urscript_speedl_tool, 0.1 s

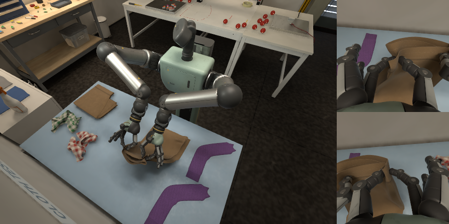R -231 788 366, -38 62 -68, -87 -1 49, 2, tips 0 -22 143, 23 78 145, 0 -2 143, -23 78 145. L -107 801 308, -37 63 -68, -87 1 49, 1, tips 0 21 144, 23 -77 145, 0 2 145, -23 -77 146. Base. Camera 1824, 0 80 60, 100 0 0

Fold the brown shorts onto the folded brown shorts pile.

speedl(in_tool([0.085, -0.006, -0.074, -0.01, 0.37, 0.00]), a=5) # right
rq_move(255) # right
set_thumb([0.000, 0.000, 0.000]) # right
set_index([0.000, 0.000, 0.000]) # right
set_middle([0.000, 0.000, 0.000]) # right
set_ring([0.000, 0.000, 0.000]) # right
speedl(in_tool([0.081, -0.007, -0.073, -0.02, 0.37, 0.00]), a=5) # left
rq_move(255) # left
set_thumb([0.000, 0.000, 0.000]) # left
set_index([0.000, 0.000, 0.000]) # left
set_middle([0.000, 0.000, 0.000]) # left
set_ring([0.000, 0.000, 0.000]) # left
set_base([0.000, 0.000, 0.00])
